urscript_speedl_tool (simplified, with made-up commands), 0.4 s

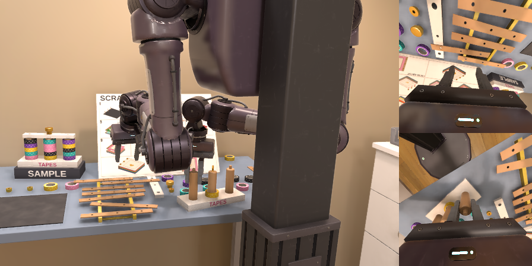R -3 391 1071, 0 100 0, -99 0 13, 25. L -219 367 1191, -17 90 39, -92 0 -40, 51. Base. Camera 472, 1 23 97, 100 -4 0

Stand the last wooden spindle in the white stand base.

right: speedl(in_tool([-0.001, -0.002, 0.023, 0.00, 0.00, 0.00]), a=5)
right: rq_move(255)
left: speedl(in_tool([0.000, 0.000, 0.000, 0.00, 0.00, 0.00]), a=5)
left: rq_move(138)
set_base([0.000, 0.000, 0.000])
